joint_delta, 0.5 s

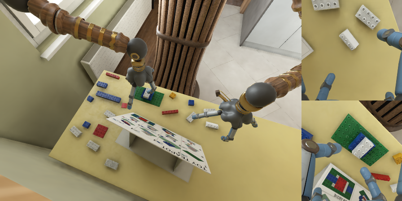R joints 40 81 -125 133 58 -72 17, 403 -107 808, 0 0 -100, 9 100 0, 69, tips 0 -44 179, 135 0 166, 0 44 178, -134 0 167. L joints 90 58 -113 129 51 -95 56, 443 350 800, 0 1 -100, -98 -21 0, 142, tips 0 84 179, 146 0 157, 0 -77 179, -146 0 157. Torso joints 353. Base. Camera 785 94 1493, -43 -16 -89, -35 94 0

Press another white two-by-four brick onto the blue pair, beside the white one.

R604538504413565567411537t500481500i510500491m500519500r488500491 L424503451501473535389472t500485500i500500500m500514500r500500500 B500500500
